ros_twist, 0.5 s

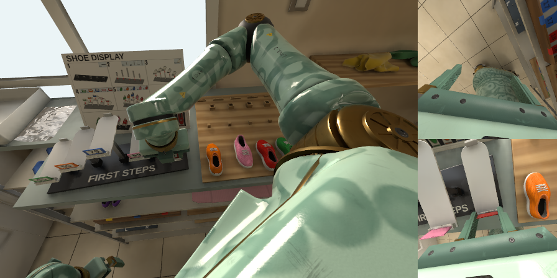R 406 -191 914, 25 -18 -95, -62 -78 -2, 43. L 376 166 660, 0 0 -100, 0 -100 0, 110. Base. Head -50 49. Camera 146 -59 1299, 42 -50 -76, -76 -65 0

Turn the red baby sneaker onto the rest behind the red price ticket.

right_twist: {linear: {x: -0.001, y: 0.000, z: 0.007}, angular: {x: 0.00, y: 0.00, z: 0.00}}
right_gripper: {position: 0.056}
left_twist: {linear: {x: 0.000, y: 0.000, z: 0.000}, angular: {x: 0.00, y: 0.00, z: 0.00}}
left_gripper: {position: 0.110}
cmd_vel: {linear: {x: 0.000, y: 0.000}, angular: {z: 0.000}}
head: {pan: 0.00, tilt: 0.00}
